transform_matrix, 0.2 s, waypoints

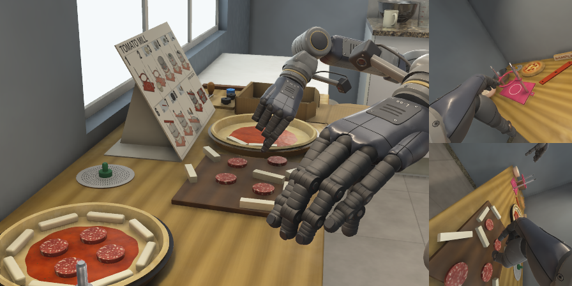R 543 -76 944, 41 11 -90, -15 99 5, 15, tips 15 26 124, 15 67 125, 7 44 74, -10 41 66, -22 39 60. L 355 485 1085, 28 29 -91, -44 -81 -39, 96, tips 15 12 123, 21 -106 124, 4 -106 125, -13 -107 122, -28 -104 102. Base. Camera 304 924 1322, 31 -88 -35, -94 -34 2
right matrix: -0.899 -0.152 0.411 0.543 -0.115 0.987 0.114 -0.076 -0.423 0.055 -0.905 0.944; gripper: 0.015; thumb: 0.015 0.026 0.124; index: 0.015 0.067 0.125; middle: 0.007 0.044 0.074; ring: -0.010 0.041 0.066; little: -0.022 0.039 0.060
left matrix: 0.853 -0.438 0.284 0.355 -0.512 -0.809 0.289 0.485 0.103 -0.392 -0.914 1.085; gripper: 0.096; thumb: 0.015 0.012 0.123; index: 0.021 -0.106 0.124; middle: 0.004 -0.106 0.125; ring: -0.013 -0.107 0.122; little: -0.028 -0.104 0.102
base: 0.000 0.000 0.000

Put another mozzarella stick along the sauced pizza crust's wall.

right matrix: -0.899 -0.135 0.417 0.530 -0.108 0.990 0.090 -0.026 -0.425 0.036 -0.904 0.943; little: -0.021 0.039 0.060
left matrix: 0.853 -0.438 0.284 0.355 -0.512 -0.809 0.289 0.485 0.104 -0.392 -0.914 1.085
